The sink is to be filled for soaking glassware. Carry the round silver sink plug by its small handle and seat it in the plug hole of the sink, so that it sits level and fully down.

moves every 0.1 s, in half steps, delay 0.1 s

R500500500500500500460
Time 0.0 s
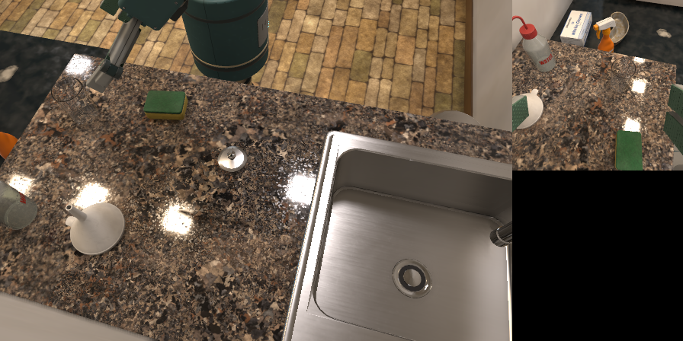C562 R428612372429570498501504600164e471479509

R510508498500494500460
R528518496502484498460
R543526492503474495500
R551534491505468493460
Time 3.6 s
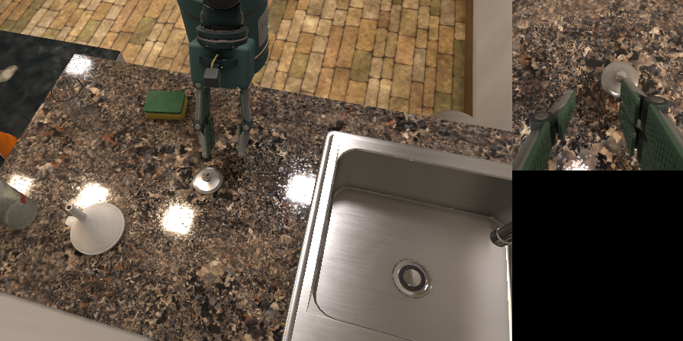C562 R474660351493588452401501517059e472480489

R460522460500508502500
R473530473
R487534487498504502500
R497528497498502502500
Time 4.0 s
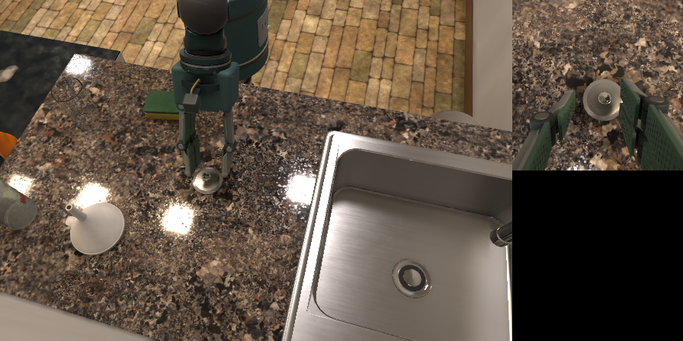C562 R466666343491588453402501521059e471483477

R500520498
R500510502
hold
hold
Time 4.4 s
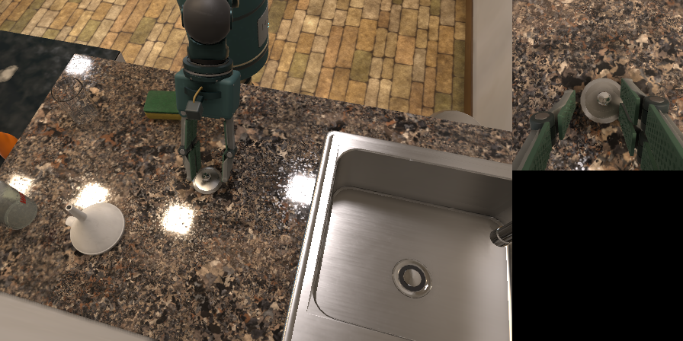C562 R466670343490587452402500521059e471484471

hold
R492496494500502500500
R487494487
R487500489500502500500
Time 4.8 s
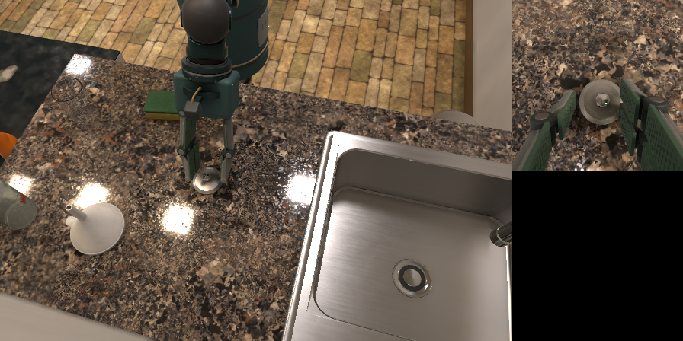C562 R465669342489587452402500522059e471484471

R492504494
R497504497
hold
hold
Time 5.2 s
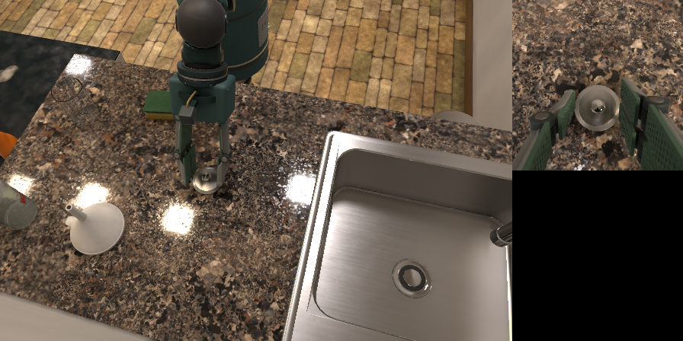C562 R464669340489587453403500523059e471485470

hold
R500500500500500500460
R500500500500500500460
R500500500500500500460
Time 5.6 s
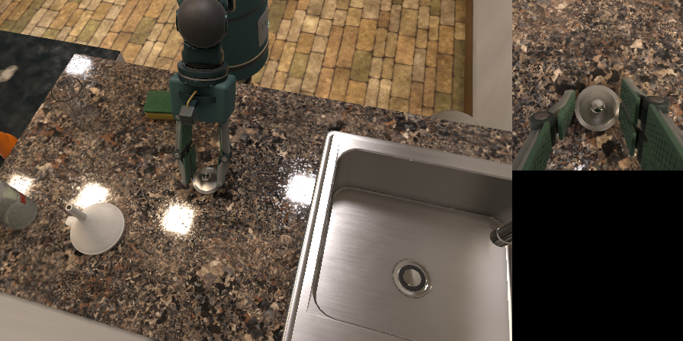C562 R464669340489587452403500523059e471485470

hold
hold
R500500500500500500460
R500500500500500500468
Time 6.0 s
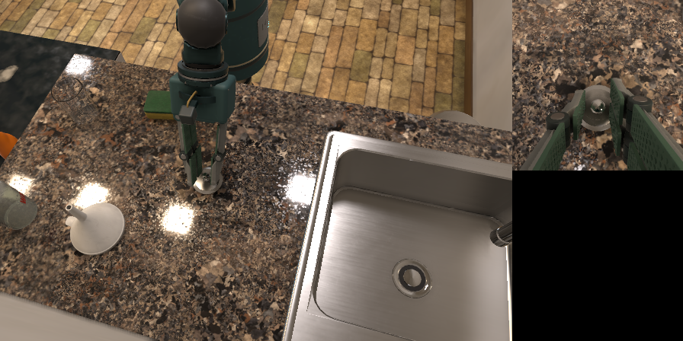C562 R464669340489587452403500523022e471485470

hold
hold
hold
R502484500
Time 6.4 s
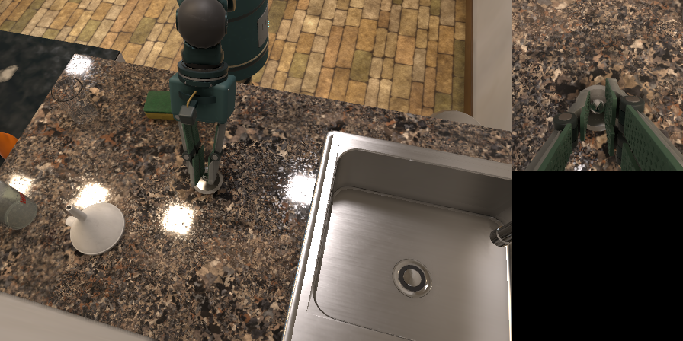C562 R464669340489587453403500523019e471485470

R505470497
R521460493500496500500
R539458483498492500500
R564464475498488500500
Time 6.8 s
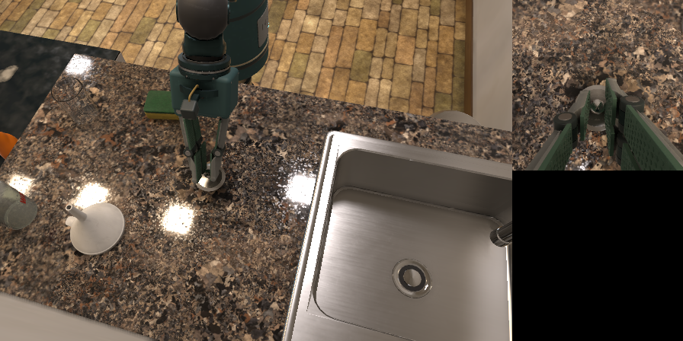C562 R467662339490588453402500521019e471483475

R583476467498486498500
R595486464498484498500
R596492464498482498500
R598500462499482496500
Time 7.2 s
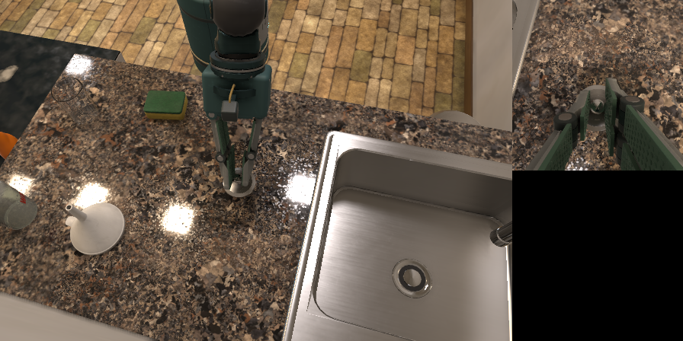C562 R485657332493588452401498511019e475483477

R598500462499482496500
R598498462499482496500
R598498464499484496500
R598500464499484496500
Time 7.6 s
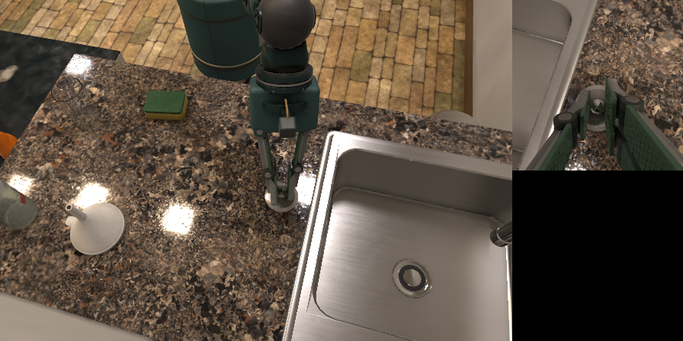C562 R507657324499588452400498499019e480485470

R598500462499484496500
R596504462499484496500
R598512464499484496500
R595524464497486497500
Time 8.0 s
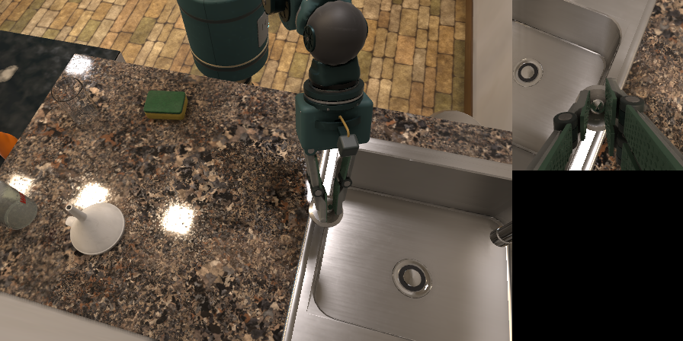C562 R528657315505588452401499488019e486488462

R591536465500488498500
R585550467500488498500
R577562470499490496500
R568574474499490496500
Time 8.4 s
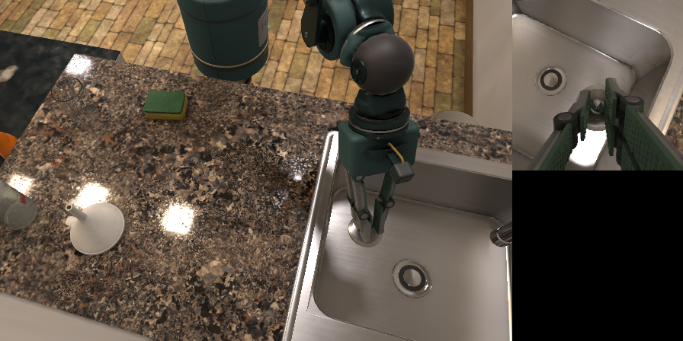C562 R547667308508588452402499480019e496494450

R558582477502490498500
R554586478502492500500
R549582483502494500500
R544572484502496500500
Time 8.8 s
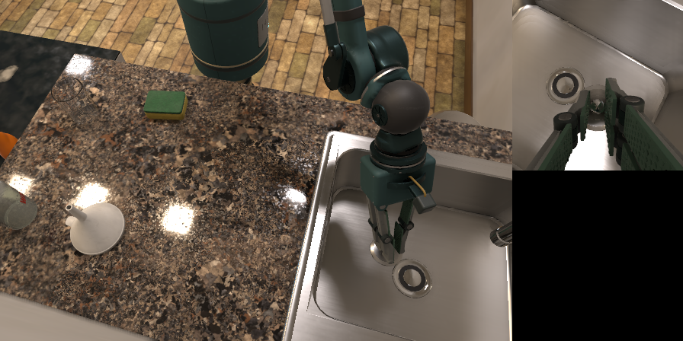C562 R561685302512587452403499474019e506505434

R536558486502496500500
R527544492502496500500
R517530494
R509514496
